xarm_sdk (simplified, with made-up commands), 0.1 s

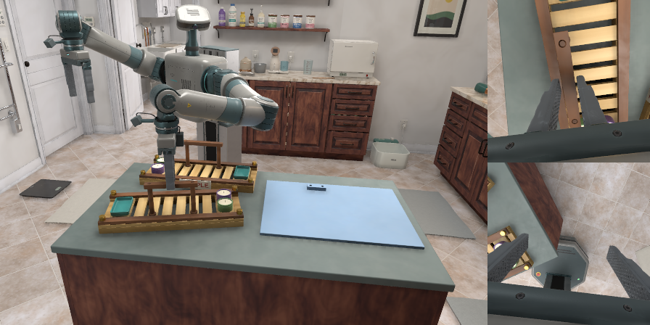R 603 2 318, 0 0 -100, 0 -100 0, 128. L 611 519 142, 0 0 -100, -66 -75 0, 27. Base. Camera 1192 1304 636, -70 -59 -40, -66 75 2
right.set_servo_cartesian([603.0, 1.5, 317.6, 179.9, 0.1, 0.0])
right.set_gripper_position(850)
left.set_servo_cartesian([610.6, 519.3, 142.1, 179.8, 0.2, -41.7])
left.set_gripper_position(178)
base.move(0.0, 0.0, 0.0)

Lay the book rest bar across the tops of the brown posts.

right.set_servo_cartesian([602.9, 1.5, 317.5, 179.8, 0.1, 0.0])
left.set_servo_cartesian([609.9, 519.1, 153.6, 179.8, 0.1, -41.7])
left.set_gripper_position(224)
